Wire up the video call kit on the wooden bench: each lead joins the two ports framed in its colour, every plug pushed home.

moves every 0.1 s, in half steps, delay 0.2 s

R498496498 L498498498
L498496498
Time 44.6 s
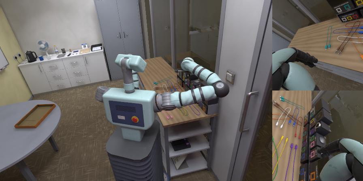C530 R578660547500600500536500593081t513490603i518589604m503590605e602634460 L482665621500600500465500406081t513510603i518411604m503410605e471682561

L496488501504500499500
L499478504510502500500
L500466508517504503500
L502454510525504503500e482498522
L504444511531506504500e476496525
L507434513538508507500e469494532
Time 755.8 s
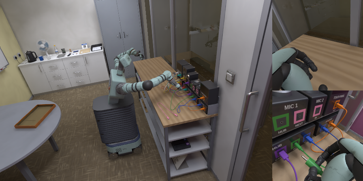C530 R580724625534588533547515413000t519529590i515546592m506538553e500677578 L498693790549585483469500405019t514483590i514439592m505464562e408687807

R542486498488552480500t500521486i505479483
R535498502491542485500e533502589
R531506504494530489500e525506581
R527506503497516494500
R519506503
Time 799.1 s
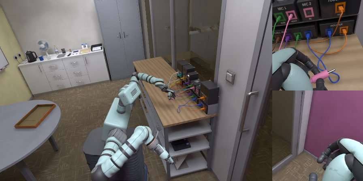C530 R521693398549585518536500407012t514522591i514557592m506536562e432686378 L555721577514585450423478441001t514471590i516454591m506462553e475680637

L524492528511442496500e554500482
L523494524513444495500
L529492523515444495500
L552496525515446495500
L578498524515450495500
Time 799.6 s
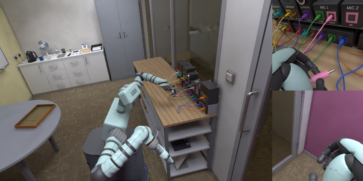C530 R521693398549585518536500407012t514522591i514557592m506536562e432686378 L564718586538588471465484408000t514471590i516454591m506462553e487680633

L592500521514456497500e589498434
L597500518512464498500e580484426
L595500517512472498500e569478422
L584500515510478498500e562484421
L572504513508484499500e550492430
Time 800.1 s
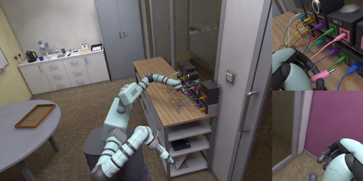C530 R522693398549585518536500407012t514522591i514557592m506536562e432686378 L587718593546589499507495400000t514471590i516454591m506462553e508679618

L559506511506490497500e539498440
L541506511504496497500
L524508508
L511504504
Lt504482490i504517488m500500499
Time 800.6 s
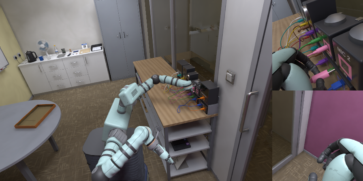C530 R521693398549585518536500407012t514522591i514557592m506536562e432687378 L604720596546588508519500402000t514471590i516454591m506462553e520677602

Lt504486493i503513491
Lt503491495i502509494
hold
Lt501491496i502510494
hold
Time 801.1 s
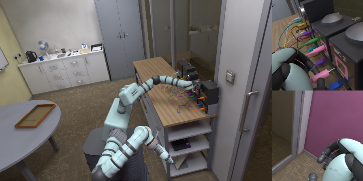C530 R521693398549585518536500407012t514522591i514557592m506536562e432687378 L605721596547588508518500402001t516471590i516453592m506462552e521678601

L496496503
hold
hold
hold
L503500504
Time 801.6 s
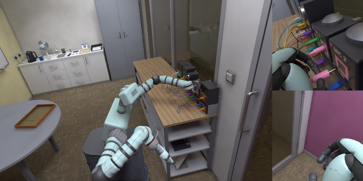C530 R521693398549585518536500407012t514522591i514557592m506536562e432687378 L605721597547588508518500402002t515472590i517453591m506462552e521678602

L509502504500500502500
L509502504
L509500502
L507496503
L505496503
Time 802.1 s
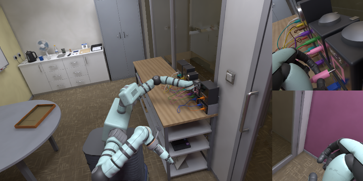C530 R521693398549585518536500407012t514522591i514557592m506536562e432687378 L606722597546589509518500402002t515472590i517453591m506462552e522679600

hold
hold
L502496500499500496500
L506496497500500492500
L507494497502500489500t503489495i501511493m500500501e506496489
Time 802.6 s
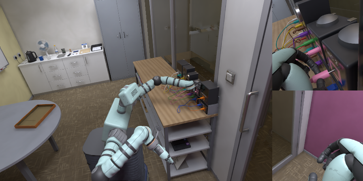C530 R521693398549585518536500407012t514522591i514557592m506536562e432687378 L608721598546588509518500402002t515472590i517453591m506462552e523679599

L510496498502500489500t503487493i501513491e502496489
L512496498502502489500t503484492i502515490
L512496498502502491500t503482490i503516488
L514498499501500494500t504481489i504518486
L516498499t505479487i505520484
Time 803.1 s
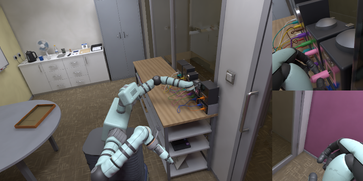C530 R521693398549585518536500407012t514522591i514557592m506536562e432686378 L610721597554583510518500402001t515471589i516453591m506462553e522678599

L516498499
L516496499t503480487
hold
L512498500
hold
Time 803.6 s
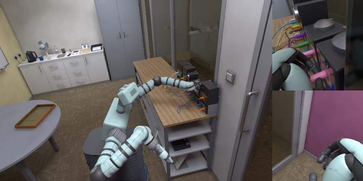C530 R521693398549585518536500407012t514522591i514557592m506536562e432686378 L612721597556582510519500402000t513470588i515452591m506462553e524680597

hold
L508498500t504485492i504517489
L504498499t501495498i501507497
L502496500t500501500i500500501
L496492501i500499500
L487478498t501502500i500499499
L475462497t501502500i500499499
